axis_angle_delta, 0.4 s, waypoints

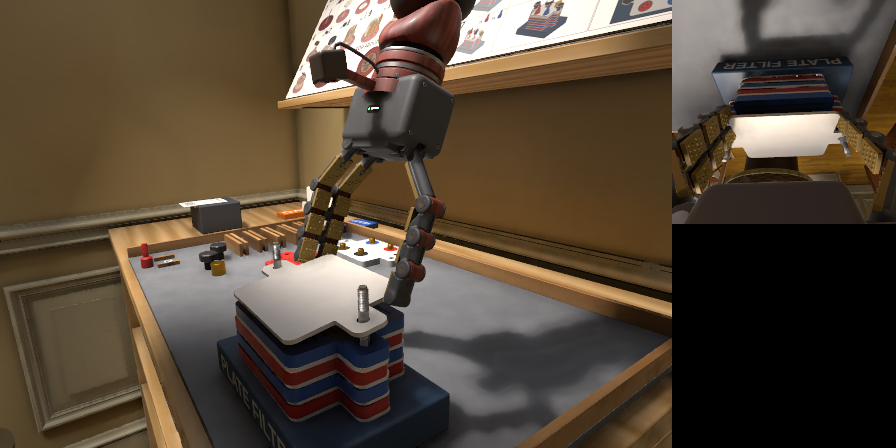R 497 11 120, -38 -7 -92, 16 -99 1, 119. Camera 350 -313 252, 38 90 -23, 92 -39 -4

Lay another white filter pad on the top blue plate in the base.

position: 0.0 0.0 -0.4; rotation: 0.21 -0.98 0.03 1.2; gripper: 11.5
